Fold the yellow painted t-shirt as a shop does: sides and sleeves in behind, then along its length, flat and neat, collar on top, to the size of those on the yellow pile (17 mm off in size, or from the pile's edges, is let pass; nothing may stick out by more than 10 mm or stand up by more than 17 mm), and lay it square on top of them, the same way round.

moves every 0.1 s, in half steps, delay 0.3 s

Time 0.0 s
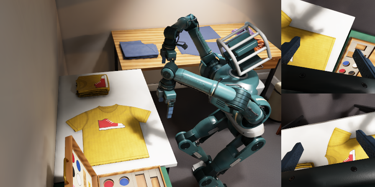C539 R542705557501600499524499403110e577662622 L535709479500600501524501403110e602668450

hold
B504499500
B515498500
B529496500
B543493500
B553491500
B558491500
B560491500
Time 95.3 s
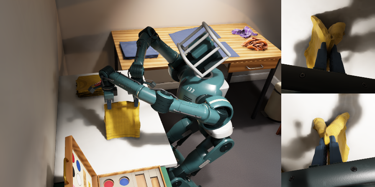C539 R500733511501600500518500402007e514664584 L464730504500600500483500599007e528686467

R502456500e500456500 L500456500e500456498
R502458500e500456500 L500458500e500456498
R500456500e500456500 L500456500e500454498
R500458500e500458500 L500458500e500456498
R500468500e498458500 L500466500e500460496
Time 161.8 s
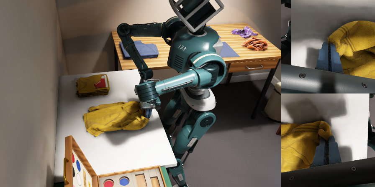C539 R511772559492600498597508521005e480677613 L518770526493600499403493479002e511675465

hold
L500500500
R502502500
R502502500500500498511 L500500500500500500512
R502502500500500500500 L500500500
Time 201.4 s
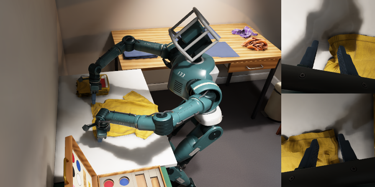C539 R434771559494597477479521595040e486702627 L450769486482596522481474595041e528701446

R499458510512504497500e501470484 L505462484489494491500
R505460516508508497500 L511462483491492491500
R517464521506510496500 L521464479493490491500
R534464528506512496500 L538464477493486491500e523468484
R550464536506516496503 L554466478493484491503e534464474
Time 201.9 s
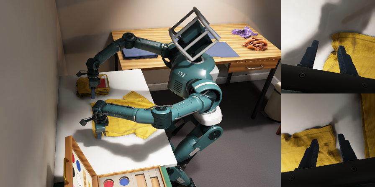C539 R434760561496599487484512598040e486695624 L451760482489599513476485596041e526695449

R563468543506518496500 L568468481494480494500e545466465
R571474543504520496500 L575472483496480494500e551472461
R573482541504520496500 L577480489496480494500e549478465
R573490541504518494500 L574486497496480494500e546482469
R570496537502518496500 L570494505496480496500e540486475
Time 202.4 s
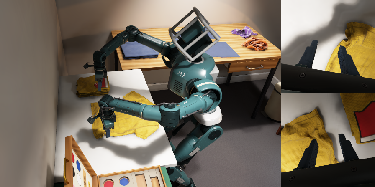C539 R448751571497600493499507600043e492687636 L466751477494600506460492591044e536687442

R566500533502518496500 L566498509496482496500e535488480
R564502533504516496500 L563500510496484496500
R562504530504516496500 L561502512498484496500
R560506528502516498500 L559502512498486498500
R558506526502514498500e526498532 L559504512498486498500
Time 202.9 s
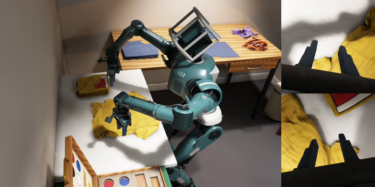C539 R466750581499600497516504599043e499685650 L485749478497600502445497583044e547683435

R554508524502512498500e524496528 L555504512498488498500
R551508522502512498500 L551506512498490498500
R545510519502510498500 L545506511498490498500
R539510515502508498500 L539506511500492498500
R531510512500508500500 L532506508500494498500
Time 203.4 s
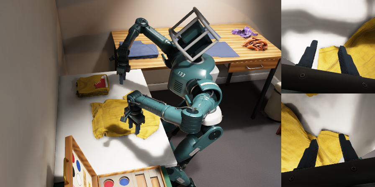C539 R481752588499600499529501596043e506685659 L500750481499600501435499576044e555683431

R524506508500506500500 L524504506500494500500e512496497
R514504505 L514502503
hold
hold
hold
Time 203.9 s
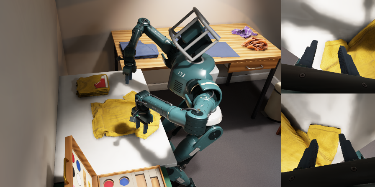C539 R489754590499600500534501594043e509687662 L508752483499600500430499572044e558683429

R504504500500494498500 L502502504500508498500
R506506500502488498497 L505504508500516498496
R510510501502482500500 L507508513500524498500
R512514499500478500500 L509512517500530500500
R514518501500474500500 L511516519500534500500
R514522501500472500500e500504502 L511518521500536500496
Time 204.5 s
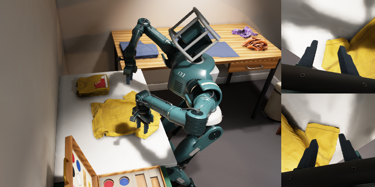C539 R490755591501600500529499596043e509687662 L509752484500600500436500577040e557683430

R516526501500472500495 L511522521500538500500
R516528499500472500493 L511526521500538500500e483502507
R514530501500474500500 L511530519500536498500e481504507
R510532501500476502500 L509532517500536500496e481506507
R508534501500478502500 L507534515502534500500
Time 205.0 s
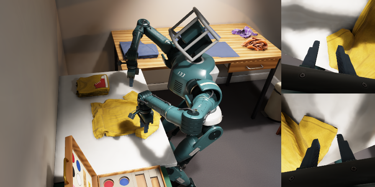C539 R494760591501600500504500600033e508690663 L511757489500600500465500594036e553685431

R506534500502482500500 L507534511502530500500
R506534498500486500500 L505534508500526500500
R504532498500488500497 L503534508500522500500
R502530500500490500500 L502532506500518500500
R500528500500492500500 L502530504500516500500
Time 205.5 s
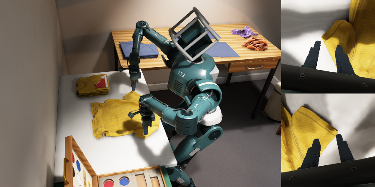C539 R496769591500600501484499599033e506693662 L514766493500600500495500600032e548688432

R500522500500494500500 L502526502500512500500
R500516500500496500500 L502520500500508500500
R500508500 L500510500
hold
hold
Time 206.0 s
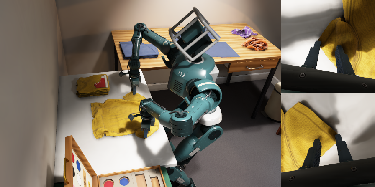C539 R497776591500600500476500597030e505696661 L514774495500600499510501600032e545691433

L500500500
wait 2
R500502500 L500502500
R500504500 L500504500
R500506500 L500506500
L500506500
R500504500
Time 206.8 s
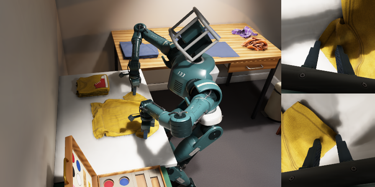C539 R497777591500600500476500597030e504696661 L514775495500600499510501599032e545692433

R500506500 L500504500
hold
L500504500
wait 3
R500504502500500500496 L500504498500500498495
L500504496
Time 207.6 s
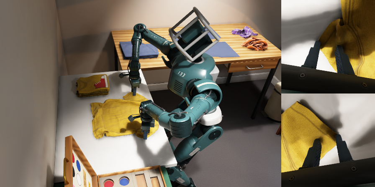C539 R497778591500600501476499597030e504696660 L514776495500600500511500599032e545692433

R500504504500500500495 L500504494498500500492
R500504506 L500504494
R498504506500500500497 L500504494498500500497
R498504506 L500504494
R498504506500500498495 L501504492500500500495
R500506506
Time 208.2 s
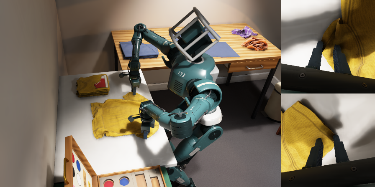C539 R497778592500600500476500597019e505697661 L514776494500600500511500599020e546693433

R500504506500500500496 L500504494498500498496
R499504508 L498504494498500498500
R497506508500500500497 L498504494498500500497
L501504492
R498504506502500500495 L501504492500500500495
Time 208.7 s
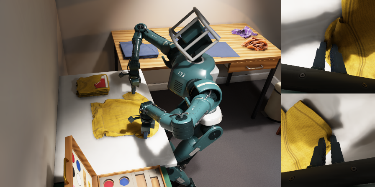C539 R496778593500600500476500597011e506697663 L514776493500600500511500599011e547693432

hold
R500504506 L500504496
R500506504 L500506496498500498500
hold
R500504502 L500504498
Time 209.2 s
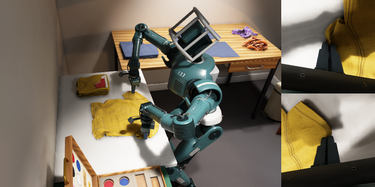C539 R496778594500600500475500597002e507697663 L514776492499600500511500599004e548693431

hold
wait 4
R500502502 L502500498500498500500
R500498502500502498500 L502494498
R500496500 L504492500500496500500
R500492500 L506490502498494500500
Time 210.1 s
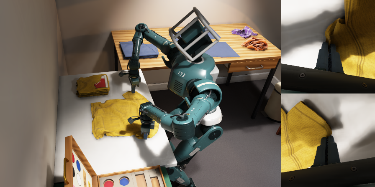C539 R496778594500600500475499597002e507697664 L514776491500600500510500599004e548693431

R502492500 L510494501498492500500
R504494500 L512496499500490500500
R508496501 L516498497500488500500
R512498501500502500500 L522498496500484500500
R514500501 L524498496500482500500
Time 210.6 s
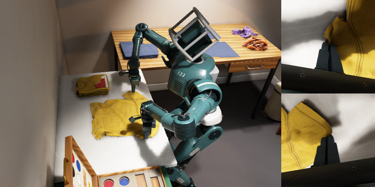C539 R497776594501600500476500597002e508697664 L516774491500600499504500600004e549692431

R516500501500502500500 L526500496500482500500
R516500503 L524500498500484500500
R514500503 L524500498500486500500
R512500503 L522500498500488500500
R512500501 L520500497500488500500
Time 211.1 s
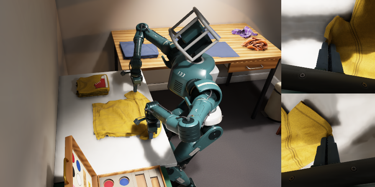C539 R501776595500600500478500597002e509697665 L523774490500600500488500599004e554693428

R510500501 L518500499500490500500
R510500501 L516500499500492500500
R508502503 L512500499500494500500e508512497
R506502500 L510500499500494500500e508516497
Le504512498
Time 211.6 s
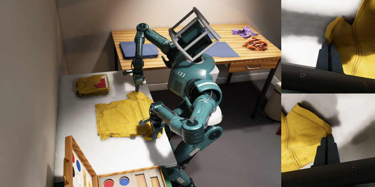C539 R503776595500600500478500597002e509698666 L527774490500600500479500598004e558694426

hold
hold
R500500502
hold
hold
hold
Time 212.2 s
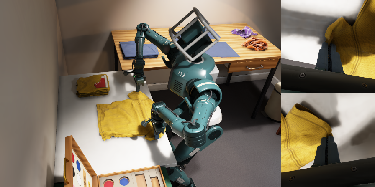C539 R504776595500600500477500597002e509698666 L529774490500600500477500597004e559696425

hold
R500500500498500500500 L500494502500500496500
R500500500494500500500 L500486504500500494500
R500500500492500499500 L500480506501500492500
R500500500494500500500 L497478508501500492500
R500500500492500497500 L497474510503500492500
R500500500490500497500 L497472510503500492500
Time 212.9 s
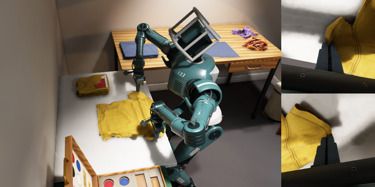C539 R504776595501600497477503597002e512699668 L529772490503600500477500597004e558695426

R500498500490500497500 L495468514503498492500
R498498502490500497500 L495468518500498494500
R498500500488500497500 L492468522498500494500
R500500500486500497500 L492468526496500494500
R500500502486500497500 L492466530494498496500
